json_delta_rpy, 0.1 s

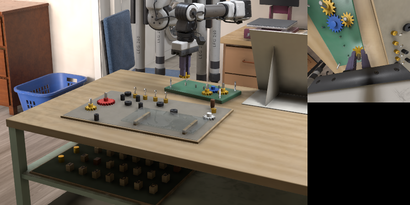R 604 230 91, 1 -1 -100, 95 -31 1, 15. Base. Camera 2374 796 604, -88 -34 -32, -36 93 -1

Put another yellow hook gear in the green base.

{"arm": {"position": {"x": -10.0, "y": 17.8, "z": -6.4}, "rotation": {"roll": 0.0, "pitch": -0.1, "yaw": 0.2}, "grip": 0.00}}
